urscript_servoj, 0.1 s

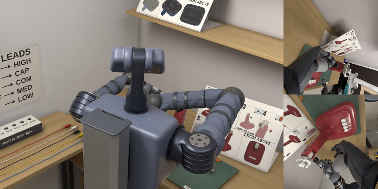R joints 98 0 -105 108 -136 78 103, 511 130 246, 95 30 -9, -10 0 -100, 45, tips 15 7 126, 14 89 127, 6 43 74, -10 40 66, -21 39 59. L joints 44 40 -29 79 106 -70 68, 604 163 246, -19 -98 1, -69 14 71, 0, tips 16 -48 122, 25 -51 125, 6 -48 124, -10 -40 62, -21 -39 56. Torso joints 654. Base. Camera -828 -550 1110, 75 46 -47, 54 -84 5
servoj([1.7060, -0.0020, -1.8256, 1.8844, -2.3775, 1.3562, 1.8014]) # right
rq_move(136) # right
set_thumb([0.015, 0.007, 0.126]) # right
set_index([0.014, 0.089, 0.127]) # right
set_middle([0.006, 0.043, 0.074]) # right
set_ring([-0.010, 0.040, 0.066]) # right
set_little([-0.021, 0.039, 0.059]) # right
servoj([0.7660, 0.7046, -0.5147, 1.3747, 1.8521, -1.2184, 1.1844]) # left
rq_move(255) # left
set_thumb([0.016, -0.048, 0.122]) # left
set_index([0.025, -0.051, 0.125]) # left
set_middle([0.006, -0.048, 0.124]) # left
set_ring([-0.010, -0.040, 0.062]) # left
set_little([-0.021, -0.039, 0.056]) # left
set_torso([0.654])
set_base([0.000, 0.000, 0.0000])

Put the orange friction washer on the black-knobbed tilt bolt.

rq_move(70) # right
set_thumb([0.015, -0.012, 0.122]) # right
set_index([0.016, 0.105, 0.124]) # right
set_thumb([0.021, -0.083, 0.100]) # left
set_index([0.018, -0.033, 0.115]) # left
set_middle([0.004, -0.031, 0.112]) # left
set_ring([-0.010, -0.040, 0.059]) # left
set_little([-0.020, -0.039, 0.054]) # left
set_base([0.000, 0.000, 0.0003])
